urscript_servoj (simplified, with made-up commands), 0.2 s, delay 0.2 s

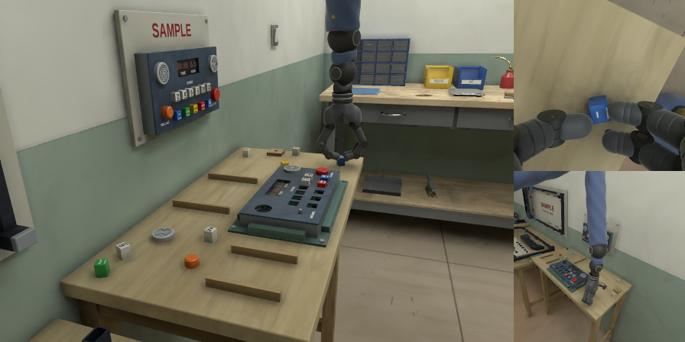R joints 3 119 -111 120 14 2 -44, -74 -750 23, -1 5 -100, -55 83 4, 11, tips 0 -18 158, 15 17 160, -15 14 159. Torso joints 812. Base. Camera 1023 -329 404, -78 -53 -34, -55 83 -2
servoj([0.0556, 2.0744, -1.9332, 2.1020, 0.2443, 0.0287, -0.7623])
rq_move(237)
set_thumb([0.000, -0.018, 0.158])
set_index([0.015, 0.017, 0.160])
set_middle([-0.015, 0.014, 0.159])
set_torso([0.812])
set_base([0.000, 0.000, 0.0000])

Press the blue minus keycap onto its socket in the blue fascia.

servoj([0.0522, 2.0861, -1.9322, 2.1091, 0.2446, 0.0336, -0.7643])
rq_move(255)
set_thumb([0.000, -0.016, 0.156])
set_index([0.015, 0.014, 0.159])
set_base([0.000, 0.000, -0.0003])
